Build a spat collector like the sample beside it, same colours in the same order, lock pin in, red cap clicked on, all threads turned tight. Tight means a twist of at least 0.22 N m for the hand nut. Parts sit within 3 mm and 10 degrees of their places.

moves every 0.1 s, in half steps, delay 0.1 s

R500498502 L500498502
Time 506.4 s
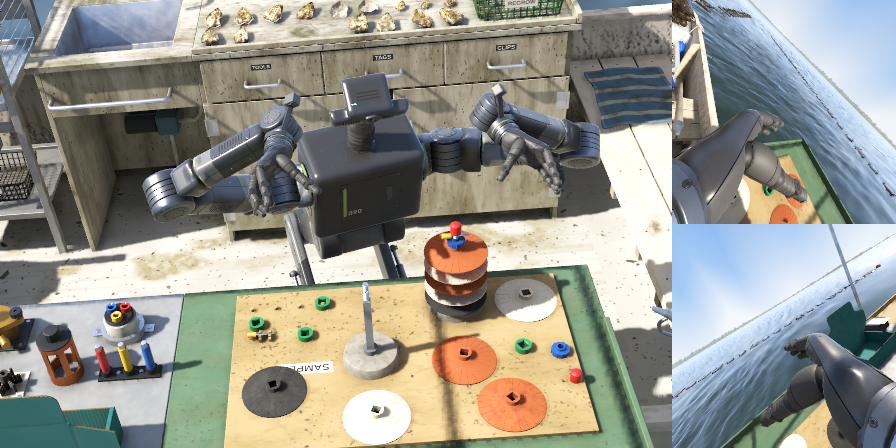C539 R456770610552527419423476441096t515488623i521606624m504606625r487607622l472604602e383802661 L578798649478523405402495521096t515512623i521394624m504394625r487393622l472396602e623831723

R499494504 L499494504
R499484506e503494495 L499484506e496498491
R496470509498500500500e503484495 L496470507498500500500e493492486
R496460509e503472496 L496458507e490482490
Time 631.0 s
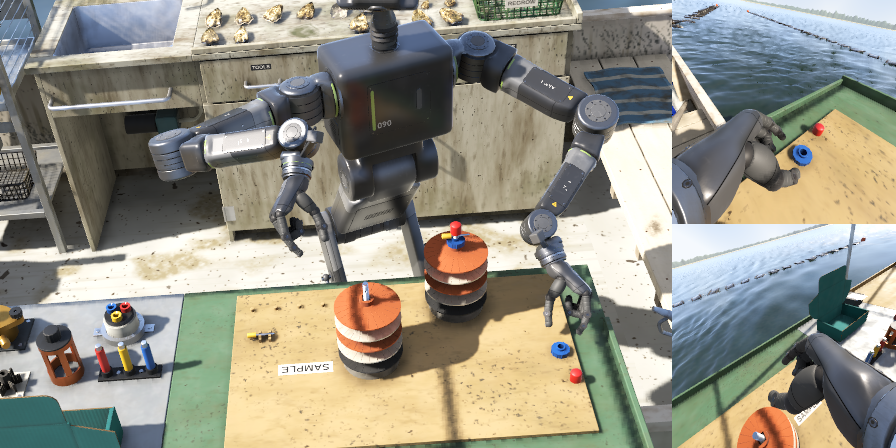C539 R464791600547567442422500437030t516516624i515578626m507543574r490540566l478539560e390780668 L594866607471572436409500541032t516486624i515421625m506457574r490460566l478461559e626804708

L498508488
L493518473
L488524466
L488526468498500498500e470534481
L491524475e473534487
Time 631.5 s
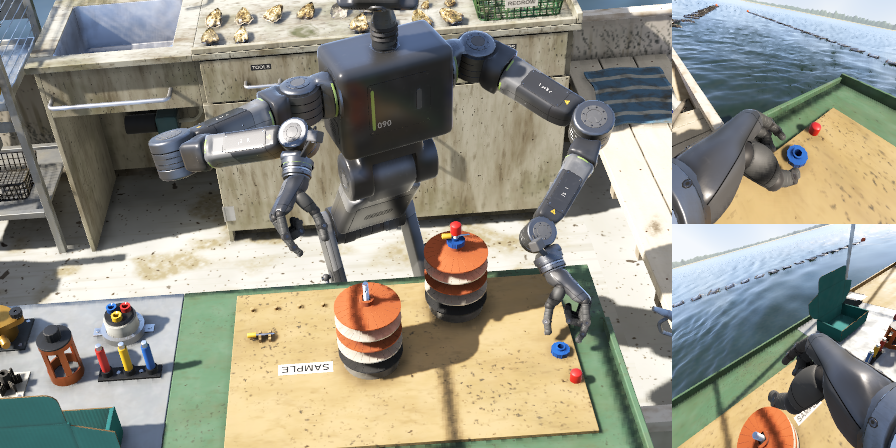C539 R464791600547567442422500437030t516516624i515578626m507543574r490540566l478539560e390780668 L593869602471572436409500541032t516486624i515421625m506457574r490460566l478461559e623806705

L495522485
L499510494
hold
Lt499499500
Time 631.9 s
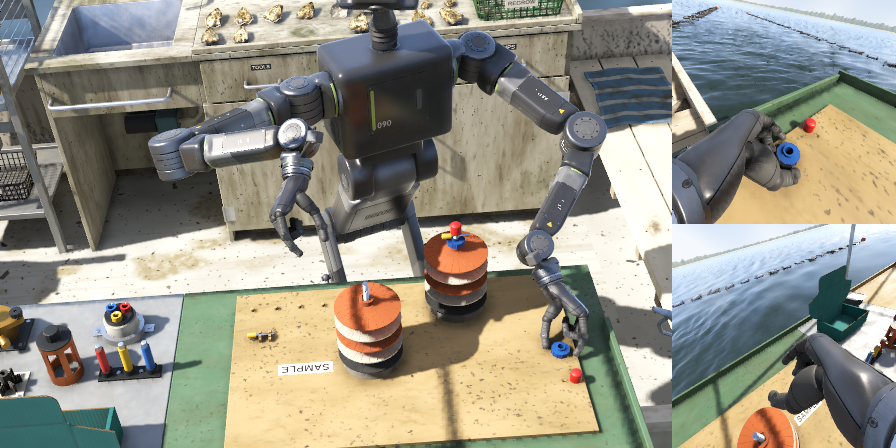C539 R464791600547567442422500437030t516516624i515578626m507543574r490540566l478539560e390780668 L592873598472571436409501541032t516486624i515421625m506457574r490460566l478461559e618811702

L500500502t498499500
hold
Lt498495500i499505500
Li500505500
Li500505500
Lt499496500i500505500
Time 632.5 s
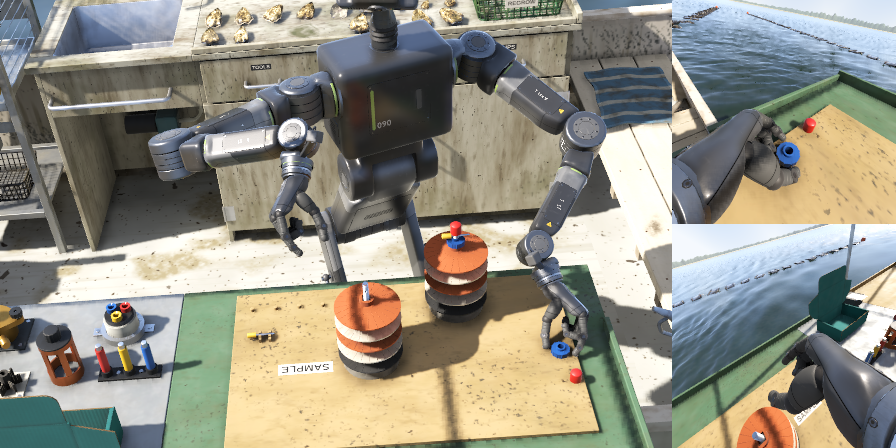C539 R464791600547567442422500437030t516516624i515578626m507543574r490540566l478539560e390780668 L592873598472571436409501541029t516484624i515423626m506457574r490460566l478461559e618811702

Lt499496500i500505500
Lt499496500i500505500
Lt499496500i500506500
Lt499495500i500506500
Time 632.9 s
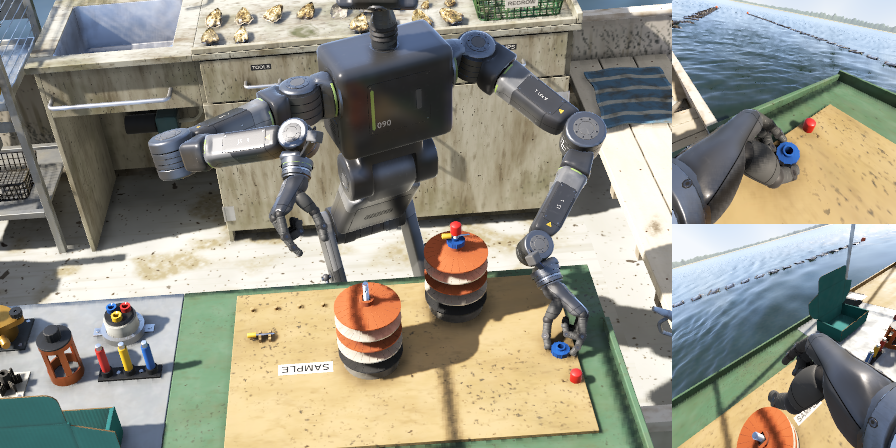C539 R464791600547567442422500437030t516516624i515578626m507543574r490540566l478539560e390780668 L592873598472571436409501541023t517481625i515428626m506457574r490460566l478461559e618811702

Li499506500
Lt498499499i499502499
Lt499495499i500506498m500500499
Lt500491498i501511497m500500497r500500497l501500498
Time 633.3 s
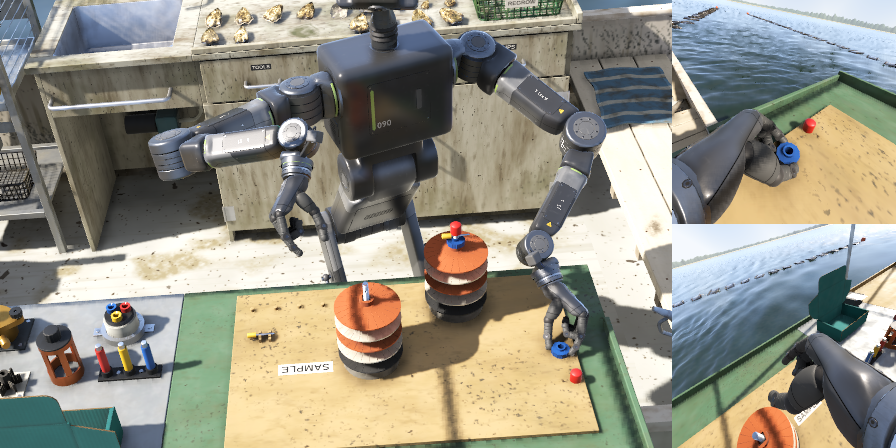C539 R464791600547567442422500437030t516516624i515578626m507543574r490540566l478539560e390780668 L592873598472571436409501541020t516478625i515431626m506457574r490460566l478461559e618811702

Lt500488498i502513497
Lm500500497r500500497l501499497
L502494502m500500497r500500497l501500497
L502480502m500500497r500500497
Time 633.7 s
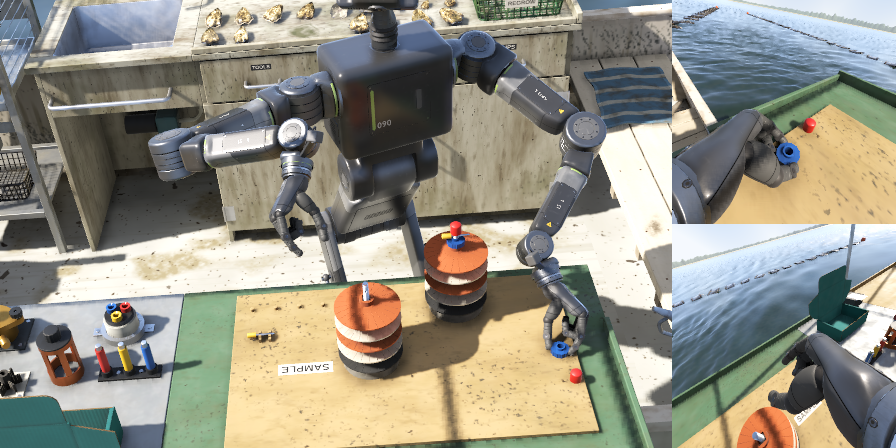C539 R464791600547567442422500437030t516516624i515578626m507543574r490540566l478539560e390780668 L592873598472571436409501541018t517478624i516433625m506456571r490460563l479461557e618811702

L492458501500502500500t500490498i501509498m500500497r500500497l500500498
L474436503500508500500t500493499i500505499m500500497r500500497l500500498
L454420502500514500500t500495499i500504499m500500497r500499498l500499498e513456494
L437412501500518500500i500505499e508450486
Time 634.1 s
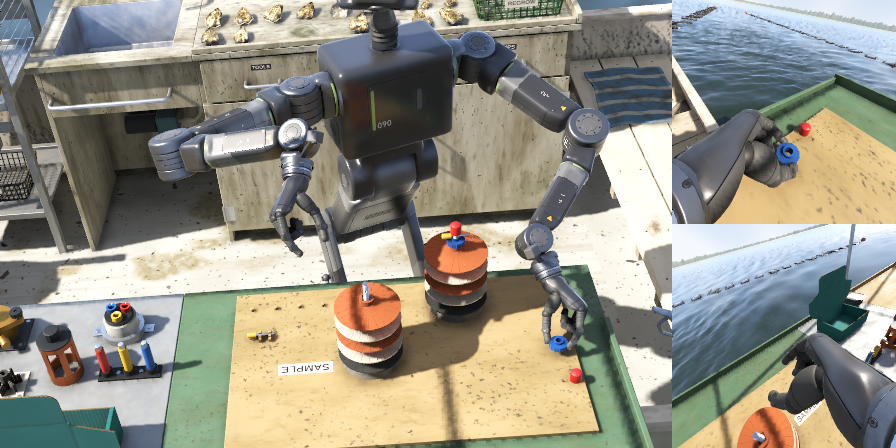C539 R464791600547567442422500437030t516516624i515578626m507543574r490540566l478539560e390780668 L589867598470571437410501543019t516478624i516432625m506456568r490460560l479460554e620808703

L421410504500520500500r500498500l500499500e501450482
L414414506500520500500
L410418507500520500500
L408422509500518500500
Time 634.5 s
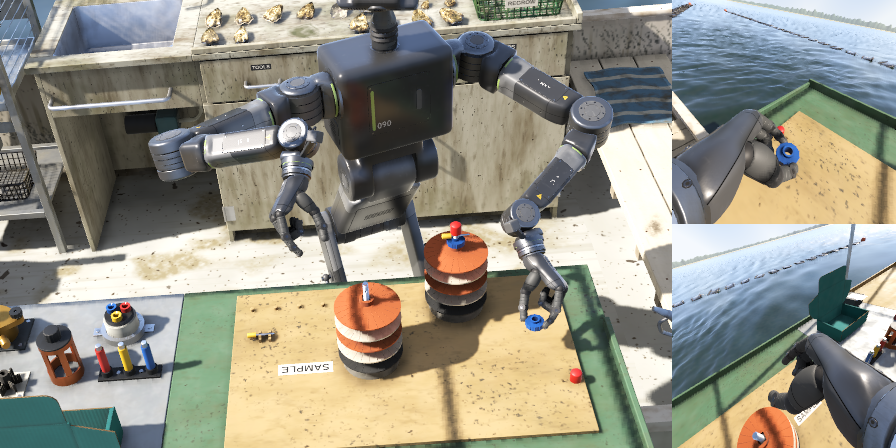C539 R464791600547567442422500437030t516516624i515578626m507543574r490540566l478539560e390780668 L575849598463571441416501554019t516478624i515432625m506456566r490459559l479459553e620799699

L406424509500518500500e478462471
L404428510500516500500m500500501e469460465
L402432508500516502500e462460462
L400436508500516502500
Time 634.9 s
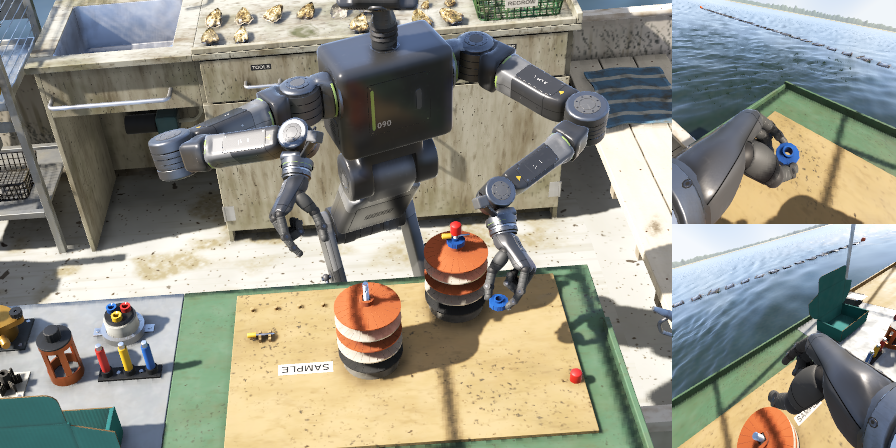C539 R464791600547567442422500437030t516516624i515578626m507543574r490540566l478539560e390780668 L555835599456572446423501564019t516478624i515432625m506456566r490458559l479459554e616791693

L398440509500516500500
L394444509500516500500e446472461
L390450508498518500500e442472462
L389454506498518500500e436474463
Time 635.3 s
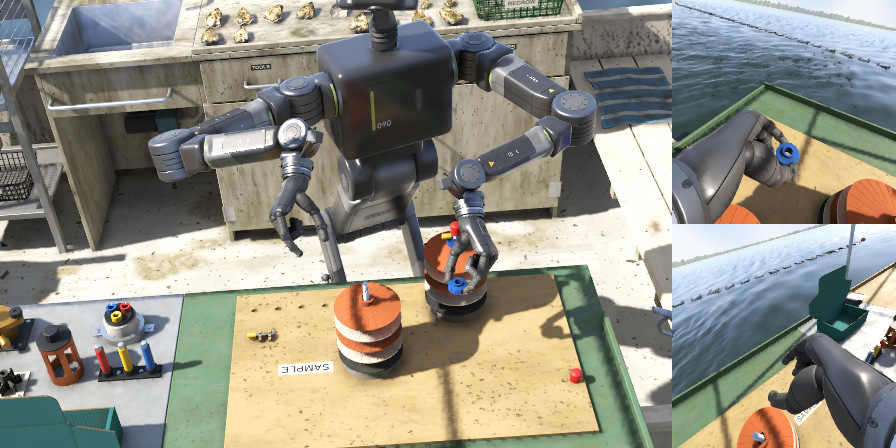C539 R464791600547567442422500437030t516516624i515578626m507543574r490540566l478539560e390780668 L534823601450572451430500572019t516478624i515432625m506456566r490458559l479459554e607786686

L389462506500516500500t501494499i501506499e426482463
L387468505500516502500i501505499e425486467
L389480502500518500500e421492470
L392492500498516500500e420496474
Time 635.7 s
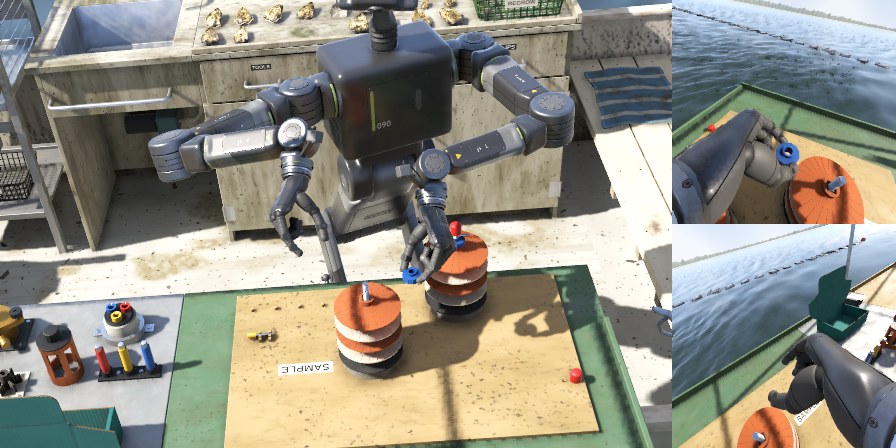C539 R464791600547567442422500437030t516516624i515578626m507543574r490540566l478539560e390780668 L511816601445572457439501579019t516478624i515432625m506456566r490458559l479459554e593781678

L409498501498514500500
L435500500498510500500
L464502501500506500500
hold
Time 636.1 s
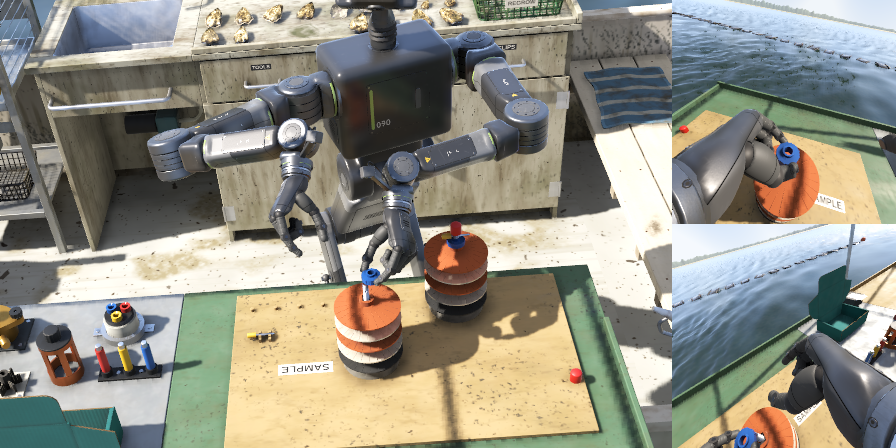C539 R464791600547567442422500437030t516516624i515578626m507543574r490540566l478539560e390779668 L492815601441571463447501585019t516478624i515432625m506456567r490458559l479459554e579781674

L501498504500502502500
L503498504
hold
hold
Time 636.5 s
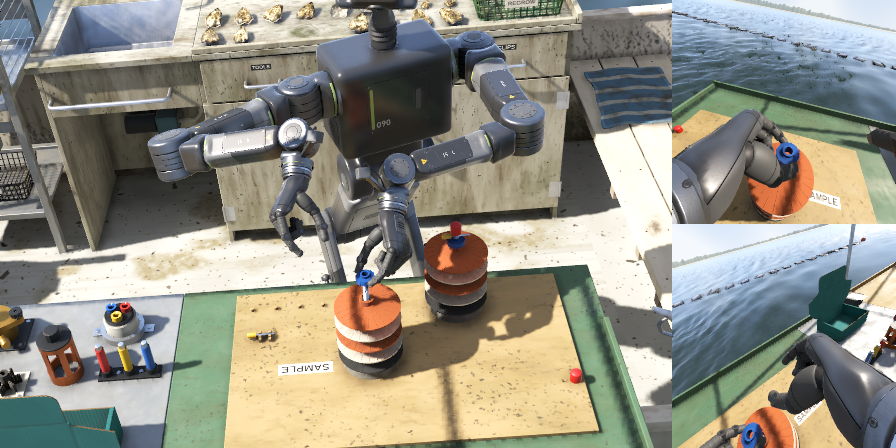C539 R464791600547567442422500437030t516516624i515578626m507543574r490540566l478539560e391780668 L490815601440571464449500586019t516478624i515432625m506456567r490458559l479459554e578782674

L500502502
L500506502498498500500
L502510502
L502510502
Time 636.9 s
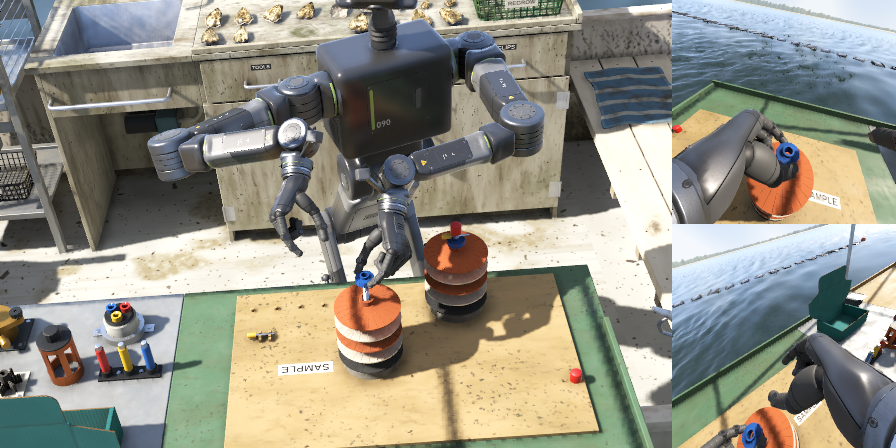C539 R464791600547567442422500437030t516516624i515578626m507543574r490540566l478539560e390780668 L490816601440571463448501586019t516478624i515432625m506456567r490458559l479459554e578783674

L502516502
L503522504
L501528504
L501530504
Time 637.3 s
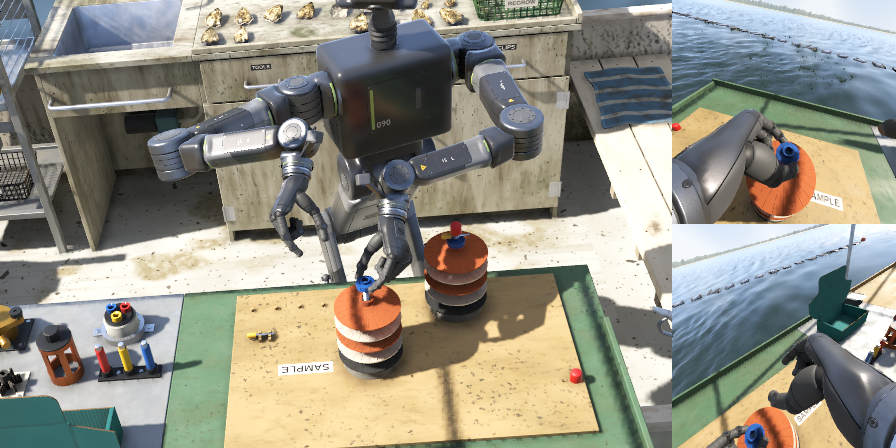C539 R464791600547567442422500437030t516516624i515578626m507543574r490540566l478539560e390780668 L490820600440571463448501586019t516478624i515432625m506456567r490458559l479459554e578785674

L500524502e496530501
L503518504e496530501
Le496522501
hold
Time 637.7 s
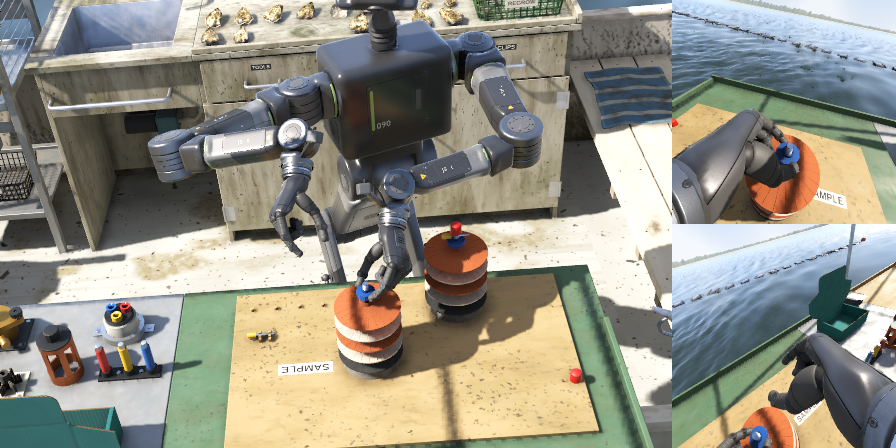C539 R464791600547567442422500437030t516516624i515578626m507543574r490540566l478539560e391780668 L490826600440571463448501586019t516478624i515432625m506456567r490458559l479459554e578791674

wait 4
Lt500496499i500505499
Lt500499500i500502500
Lt500501500i500499500
Lt500501500i500499500
Lt500502500i500498500
Lt500503500i500497500
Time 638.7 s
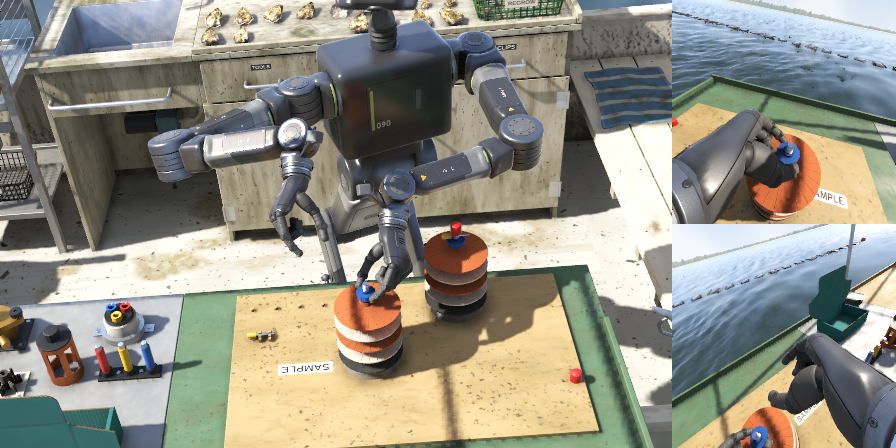C539 R464791600547567442422500437030t516516624i515578626m507543574r490540566l478539560e390780668 L490826601440571463448501585021t516479624i515430626m506456567r490458559l479459554e578791674

L500498502t500506500i500493500m500500501r500500501l500500501
Li500493500m500500504r500502503
Lt499503500m500500506l500500503
Lr500502503
Lm500500504r500500502
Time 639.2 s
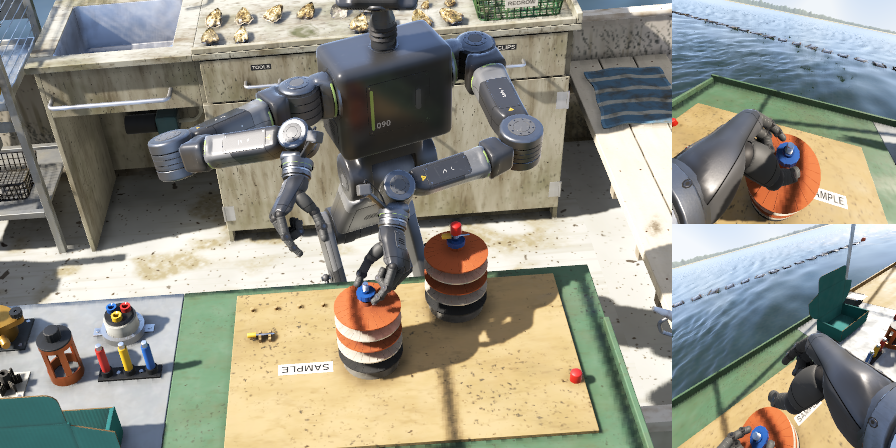C539 R464791600547567442422500437030t516516624i515578626m507543574r490540566l478539560e390780668 L490826600440571463448501585030t516485624i515422626m506457570r490460562l478459555e578791674

Lr500500502l500500502
L505496505r500500502
L516488511r500500502
L532480520l501502502
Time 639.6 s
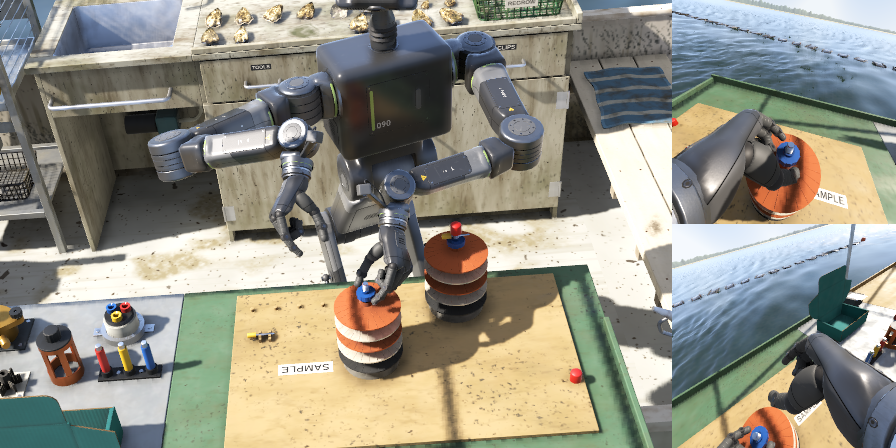C539 R464791600547567442422500437030t516516624i515578626m507543574r490540566l478539560e390780668 L491826601440571463448501585030t515485624i515422626m506457574r490460564l478459558e578791674

L553474533r500499501e555484512
L566476541l500501501e564484517
L562482537e565488521
L546490528
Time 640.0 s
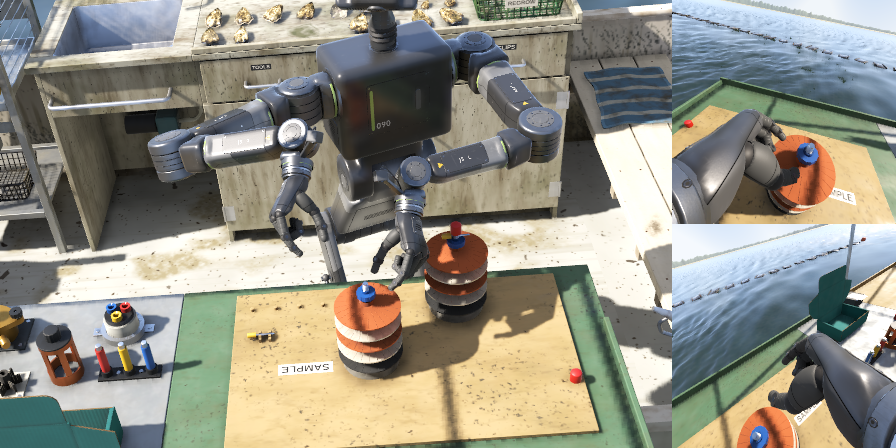C539 R464791600547567442422500437030t516516624i515578626m507543574r490540566l478539560e391780668 L501821607440571463448501585030t515485624i515422626m506457574r490460566l479461559e588789677

L526494518
hold
hold
hold
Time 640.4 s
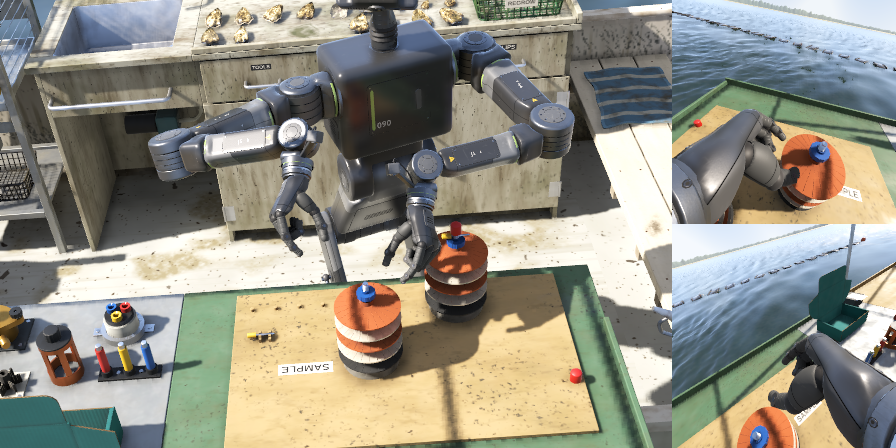C539 R464791600547567442422500437030t516516624i515578626m507543574r490540566l478539560e390780668 L505821610440571463448501585030t515485624i515422626m506457574r490460566l478461559e594789679

hold
Rt499499500i500501500m499500501
Rt499493501i501508501m499501512
Rt499483501i504516501m498514535
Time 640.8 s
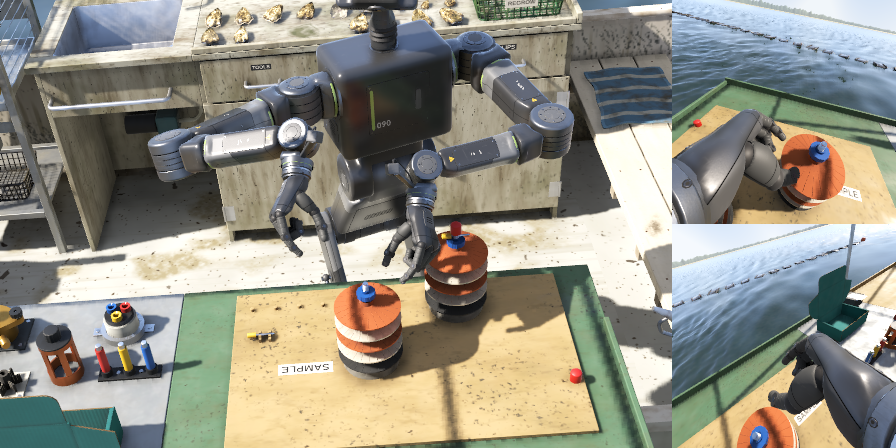C539 R464791600547567442422500437030t515516624i515579626m506543575r490540566l478539560e390780668 L505821610440571463448501585030t515485624i515422626m506457574r490460566l478461559e594789679

Rt500476499i507524499m499537547
Rt500479498i506517498m501558538
Ri505512498m502545518
Rt500494499m502528503
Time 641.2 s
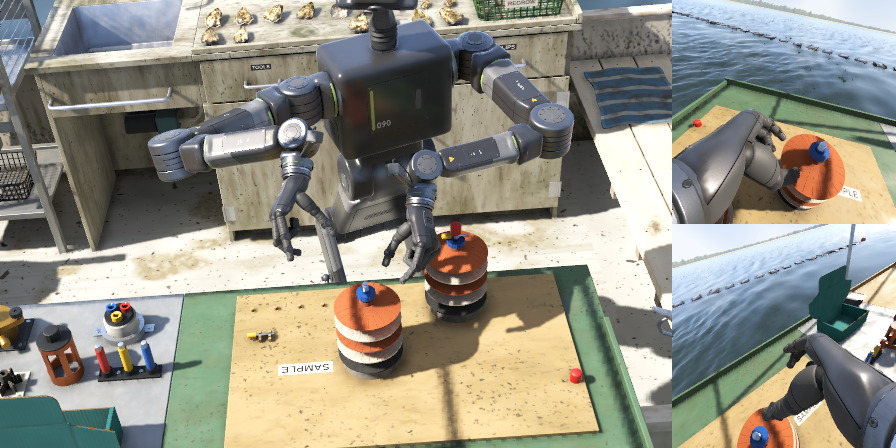C539 R464791600547567442422500437088t515491624i522602626m505587625r490540566l478539560e390780668 L505821610440571463448501585030t515485624i515422626m506457574r490460566l478461559e594789679

Rm500512499
hold
R502498502500498502500t500505501i500491501m500493500 L501500504498500498500t500494500i500506500
R502498502499492504500t500511501i500485501m500488500 L499500508493502495500t500489500i500512500
